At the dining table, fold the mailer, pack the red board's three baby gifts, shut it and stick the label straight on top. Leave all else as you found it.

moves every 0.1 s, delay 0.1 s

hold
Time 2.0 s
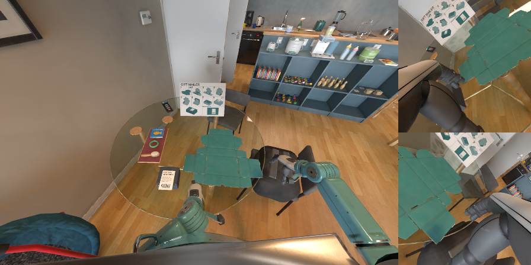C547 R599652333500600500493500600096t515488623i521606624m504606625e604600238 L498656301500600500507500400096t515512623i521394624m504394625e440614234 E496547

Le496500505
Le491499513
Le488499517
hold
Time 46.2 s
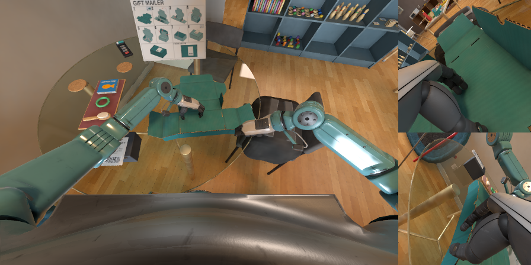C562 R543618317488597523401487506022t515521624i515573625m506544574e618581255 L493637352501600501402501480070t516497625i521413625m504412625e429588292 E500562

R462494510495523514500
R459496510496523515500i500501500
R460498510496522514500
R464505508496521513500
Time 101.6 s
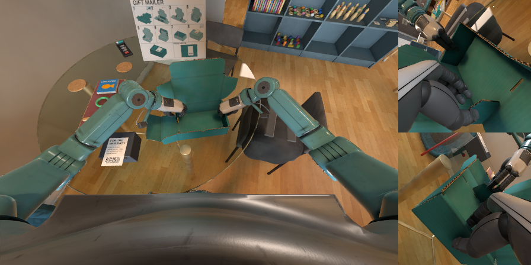C562 R530629347493596526401496486000t515535624i516554625m507544564e593587281 L476618344495595531401500483020t515471624i521436625m504436625e406589278 E500562

L500475500
L500489500
hold
hold
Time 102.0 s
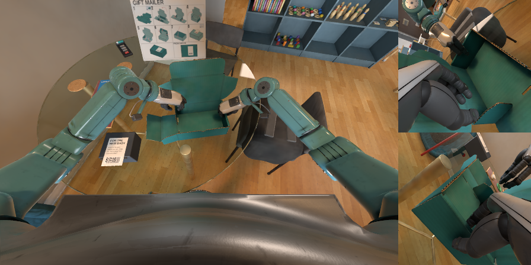C562 R530629347493596526401496486000t515535624i516554625m507545563e593587281 L476612344495595531401500483020t515471624i521436625m504436625e405587281 E500562

hold
hold
L500501501
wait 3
Lt500501501i500498501m500501500
Lt499510503i499488503m500507496
Lt499523502i497475502m501518477
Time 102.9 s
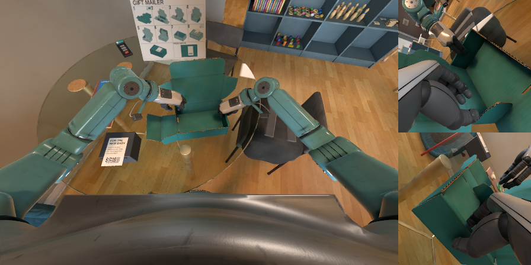C562 R530629347493596526401496486000t515535624i516554625m507545563e593587281 L476612344495595531401500483024t515474625i521431627m504438624e405587281 E500562

Lt500534499i495466498m502519461
Lt501529498i496472496m501511459
Lt501519497m500502476
Li499495498m501500489
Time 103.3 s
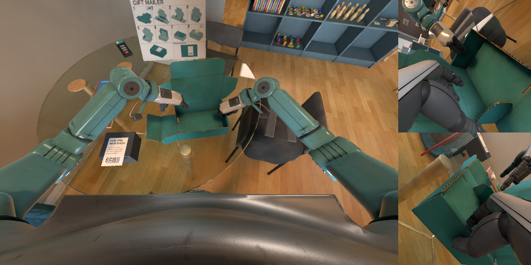C562 R530629347493596526401496486000t515535624i516554625m507545563e593587281 L476612344495595531401500483068t515509624i516397625m506457578e405587281 E500562

Lt500503499
hold
R500501500500503500500t504526489i505475488 L498500497500501500500t500494501i500506500m500500499
R501501500500507500500t504528488i505474487 L493500491499503499500t500488501i500511500
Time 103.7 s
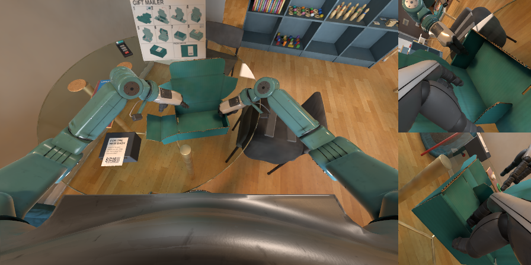C562 R530629347493596526401496488000t515535624i516554625m507545563e593587281 L475612344495595531401500483067t515510623i516399625m506457575e405587281 E500562

R503501500500511500500 L489499486498504498500t500485501i500512500
R503501500500513500500i505473486 L489498485498505498500t500488500i500511500
R503501500500511500500 L489498485499505498500t500488500i500513500
R503501500500508500500 L489498486499505498500t500487500i500512500
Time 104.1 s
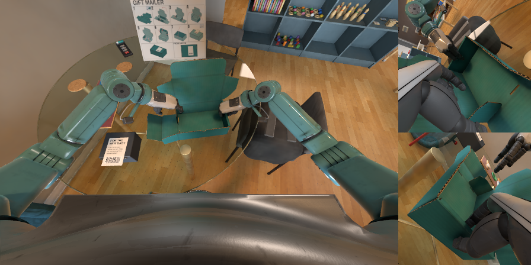C562 R531629347497596526400496504000t514536624i517554626m507545563e595589278 L471611338500596529401503490042t515493624i516416625m506457574e399586276 E500562

R502501500500506500500t503514495i502486494 L488499485498505498500t500488500i500512500
Rt501500500i499500500 L489499485498505498500t500490500i500512500
Rt501499500i500501500 L489500485498505498500t500491500i500512500
Rt501499500i500501500 L489502486498506498500t500491500i500512500
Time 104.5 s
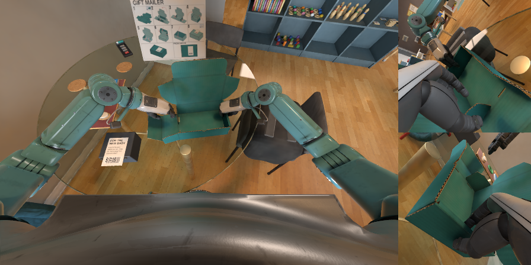C562 R532629347499596526400496509001t513534624i516555626m507545563e596589277 L466611331505596527400506497020t515480625i516432626m506457574e393584271 E500562

R501494500 L489505487498506498500t500490500i500505500
R502482499t501500500 L490508488498506498500t500492500i500503500
R495471502498501499500t500495499i499506499m500500501 L491511489499504498500t501494499i501509498m500500499
R482466506496502497500t501488500i499514499m500499505 L494515492t500499500i500502500m500499500
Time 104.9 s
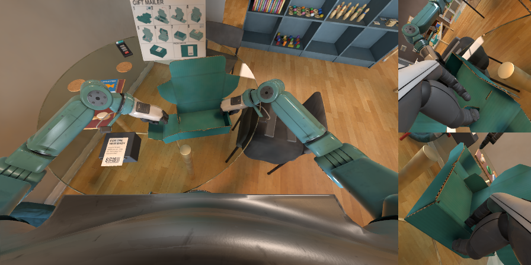C562 R532623347499597525401497509004t514532624i516557626m507545563e596587279 L462614326510597524400509505006t516470624i516440625m506457574e388583266 E500562

R470474510490505498500t501495500i499507499 L496518495t500498499i500502499
R465490514482509501500t501494500i499507500m500497505 L497519497t500490497i501507497m500500499
R469510514482509502500t500496500i499504500m500498504 L499518499t499499500i499498500m500501500
R476529511488506502500t500491500i500509500m500499504 L500519499t500499500i500500501
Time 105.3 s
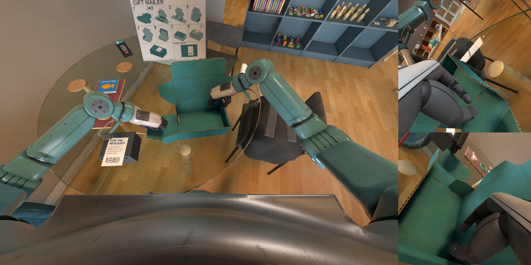C562 R519618352501600505402500520017t515523624i515568625m507542569e583584291 L461621324510597524401509505000t515464623i517445623m506456573e388584262 E500562

R485537506495503501500i500509500 L500518500t501496499i501504499m500500498
R494534502t500496500m499502503 L500519500t501489497i502511496m500500497
R499524500 L500517500t500503501i499495501m500500501
Rm500501502 L500513499t499506502m500500502
